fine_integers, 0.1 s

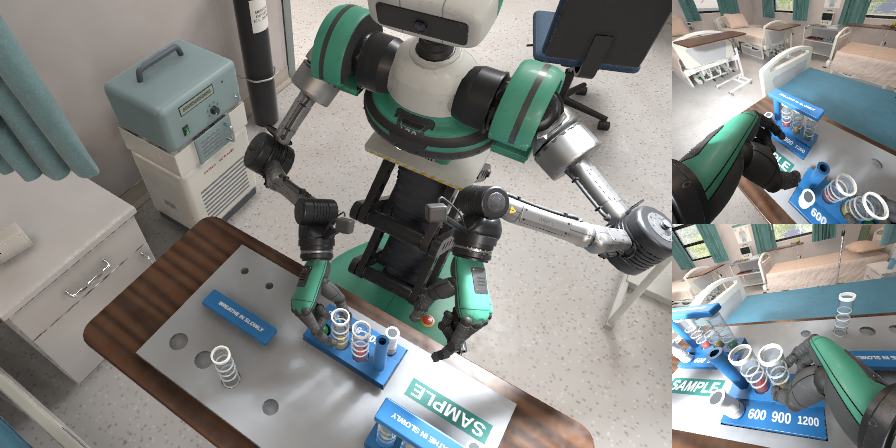R 564 94 936, 13 71 -69, 98 -19 -2, 14, tips 15 25 124, 15 64 125, 6 45 63, -10 43 56, -22 42 51. L 533 239 1035, 48 -34 -81, -59 -81 0, 36, tips 15 -11 124, 15 -82 126, 7 -43 74, -10 -40 66, -22 -39 60. Base. Camera 905 310 1742, -53 -34 -78, -54 84 0
56378,9352,93578,-19329,-15817,-8063,1445,1501,2512,12410,1503,6412,12528,638,4503,6288,-1019,4321,5560,-2187,4201,5053,53294,23861,103542,26831,-8735,8707,3621,1493,-1135,12448,1509,-8188,12573,657,-4323,7434,-981,-4004,6608,-2158,-3935,5952,0,0,0

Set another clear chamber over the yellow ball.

56386,9357,93545,-19324,-15811,-8063,0,1602,3613,12109,1603,5312,12228,636,4509,6286,-1046,4264,5580,-2145,4200,5051,53287,23849,103548,26833,-8736,8708,3640,1547,-1153,12446,1508,-8169,12572,656,-4324,7445,-993,-4016,6548,-2148,-3886,5971,1,1,0
